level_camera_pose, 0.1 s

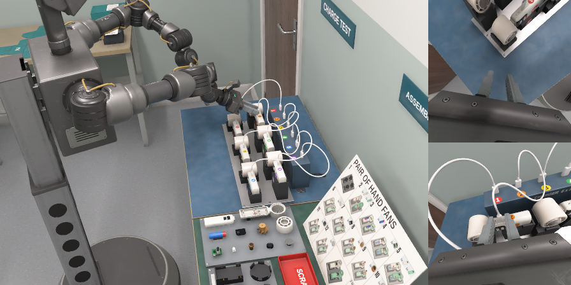R 91 991 1592, 85 52 6, 8 -1 -100, 23. L -95 1004 1713, 39 91 -13, -71 21 -67, 28. Base. Camera 1105, -4 58 81, 100 8 0
R523748648585552506508499400023 L476751678539591487429521433028 B500500500

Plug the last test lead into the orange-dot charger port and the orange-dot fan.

R518745647585552506508499400023
